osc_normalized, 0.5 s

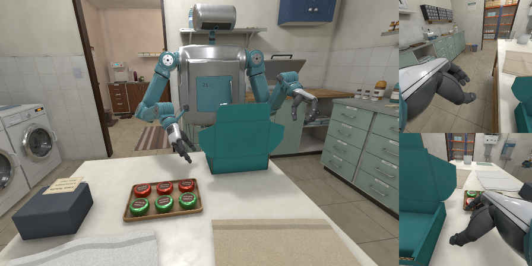R 494 -168 63, 17 59 -79, 96 -27 0, 55, tips 15 -1 124, 15 94 125, 6 44 74. L 479 280 175, 44 -43 -79, -77 -64 -8, 32, tips 15 -23 125, 21 -70 125, 4 -70 125. Base. Camera 1116 -210 384, -93 11 -35, 13 99 -2

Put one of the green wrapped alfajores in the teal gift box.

[0.057, -0.255, 0.197, 0.054, -0.024, -0.560, -0.15, 0.000, 0.000, 0.000, 0.000, 0.000, 0.000, 0.000, 0.000, 0.000, 0.000, 0.000, 0.000, 0.000, 0.000, 0.000, 0.34, 0.000, 0.000, 0.000, 0.000, 0.000, 0.000, 0.000, 0.000, 0.000, 0.000, 0.000, 0.000]
